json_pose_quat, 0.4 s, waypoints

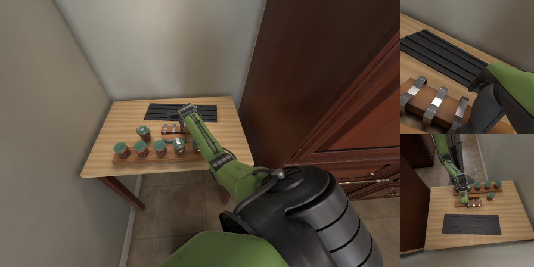R 654 -292 64, 9 15 -98, 82 -57 -1, 54, tips 15 0 125, 15 94 125, 6 44 74, -10 40 66. Base. Camera 113 -44 698, 52 -36 -77, -57 -82 0
{"arm": {"position": [0.654, -0.292, 0.064], "rotation": [0.045, -0.884, -0.459, -0.074], "gripper": 0.054, "thumb": [0.015, 0.000, 0.125], "index": [0.015, 0.094, 0.125], "middle": [0.006, 0.044, 0.074], "ring": [-0.010, 0.040, 0.066]}, "base": [0.000, 0.000, 0.000]}

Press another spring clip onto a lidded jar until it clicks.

{"arm": {"position": [0.654, -0.292, 0.036], "rotation": [0.047, -0.883, -0.460, -0.078], "index": [0.014, 0.094, 0.125], "middle": [0.006, 0.043, 0.075]}, "base": [0.000, 0.000, -0.001]}
